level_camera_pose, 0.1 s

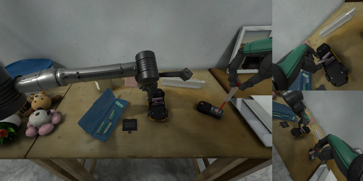R 257 194 237, 1 100 2, -46 -1 89, 3, tips 15 38 125, 24 55 125, 6 56 125, -10 43 56, -22 42 51. L 49 348 355, 0 100 0, -11 0 -99, 11, tips 15 -28 124, 15 -65 125, 6 -44 74, -10 -40 66, -21 -39 60. Base. Head 5 25. Camera 418, -2 67 75, 100 2 0
R564548309501600502454499589003t500500500i500500500m500500500r500500500l500500500 L512587339500600500489500401011t500500500i500500500m500500500r500500500l500500500 B500500500 E500500

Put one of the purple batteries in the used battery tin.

R564548309501600502454499589000t502511497i498492497m500496498l501499501 L512589339500600500489500401011i500499500l501499500 E499500
